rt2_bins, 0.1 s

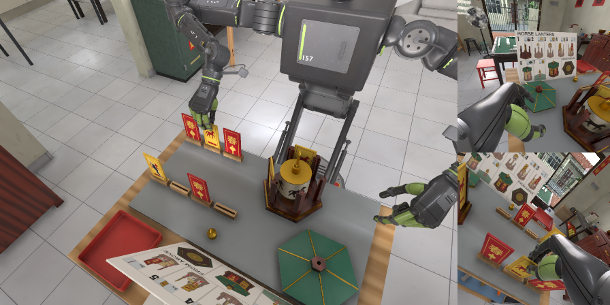R 389 -260 130, 7 1 -100, 100 1 7, 1, tips 15 38 126, 24 55 126, 7 54 126, -10 40 66, -21 39 59. L 469 276 164, 0 -65 -76, -100 0 1, 34, tips 15 -13 124, 15 -80 125, 6 -44 74, -10 -40 66, -21 -39 60. Base. Camera 876 152 732, -53 -37 -76, -50 86 -8

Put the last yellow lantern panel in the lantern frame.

0 128 128 134 128 128 128 254 128 132 126 127 128 127 128 126 127 128 128 127 128 128 127 128 128 128 128 128 128 165 128 128 128 128 128 128 128 128 128 128 128 128 128 128 128 128 128 128
